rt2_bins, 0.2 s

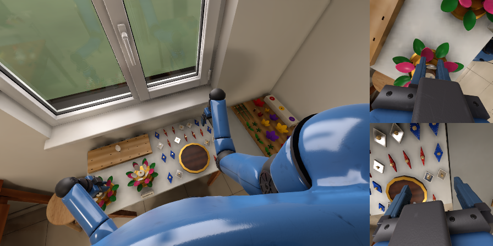R 524 -341 964, 0 0 -100, 0 -100 0, 94. L 378 337 866, 12 -22 -97, -91 -41 -2, 24. Base. Camera 97 -23 1705, 52 -18 -83, -33 -94 0

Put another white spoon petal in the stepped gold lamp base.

0 128 128 128 128 128 128 0 128 128 128 128 128 128 154 128 128 128
